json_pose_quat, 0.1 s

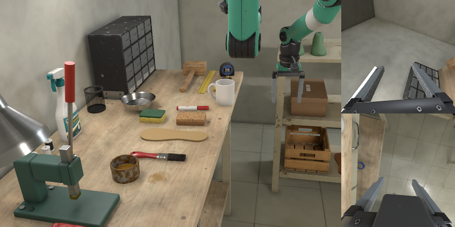R 335 25 982, 0 0 -100, 0 -100 0, 80. L 477 282 1356, 85 49 19, 37 -30 -88, 80. Base. Camera -978 226 1558, 89 16 -43, 15 -99 -7
{"right": {"position": [0.335, 0.025, 0.982], "rotation": [0.000, -1.000, 0.000, 0.000], "gripper": 0.080}, "left": {"position": [0.477, 0.282, 1.356], "rotation": [0.562, -0.610, 0.185, -0.527], "gripper": 0.080}, "base": [0.000, 0.000, 0.000]}

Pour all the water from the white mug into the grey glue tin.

{"left": {"position": [0.455, 0.316, 1.310], "rotation": [0.437, -0.747, -0.026, -0.500]}}
